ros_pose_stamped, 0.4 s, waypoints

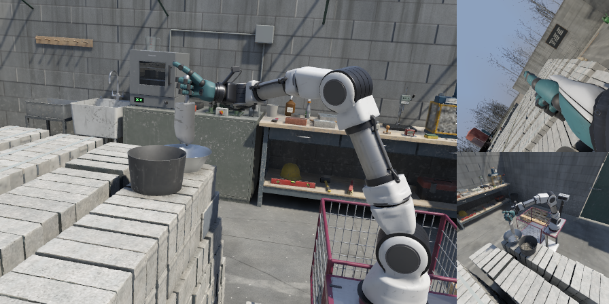R 121 -769 1389, 91 -40 9, -41 -91 3, 0, tips 70 93 80, 22 41 62, 6 39 53, -12 41 47. Camera 1179 -399 1481, -95 -17 -26, -20 98 7
pose: {position: {x: 0.1209, y: -0.7689, z: 1.3893}, orientation: {x: 0.661, y: -0.130, z: 0.721, w: 0.163}}
gripper: {position: 0.0000}
thumb: {thumb_x: 0.0696, thumb_y: 0.0926, thumb_z: 0.0797}
index: {index_x: 0.0220, index_y: 0.0413, index_z: 0.0622}
middle: {middle_x: 0.0056, middle_y: 0.0394, middle_z: 0.0532}
ring: {ring_x: -0.0120, ring_y: 0.0408, ring_z: 0.0467}

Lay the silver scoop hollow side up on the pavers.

pose: {position: {x: 0.1702, y: -0.7075, z: 1.3900}, orientation: {x: 0.716, y: 0.020, z: 0.635, w: 0.289}}
thumb: {thumb_x: 0.0640, thumb_y: 0.0959, thumb_z: 0.0793}
index: {index_x: 0.0222, index_y: 0.0429, index_z: 0.0595}
middle: {middle_x: 0.0054, middle_y: 0.0426, middle_z: 0.0538}
ring: {ring_x: -0.0124, ring_y: 0.0430, ring_z: 0.0468}
